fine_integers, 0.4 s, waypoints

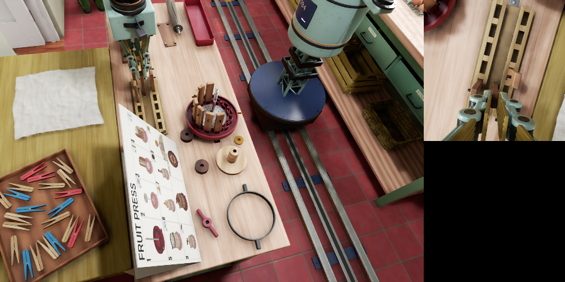R 889 274 126, 0 0 -100, 99 11 0, 10. Camera 889 944 816, -21 -45 -87, -96 25 11
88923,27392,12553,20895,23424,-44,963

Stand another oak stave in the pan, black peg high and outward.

88939,27377,13850,20915,23442,-32,49
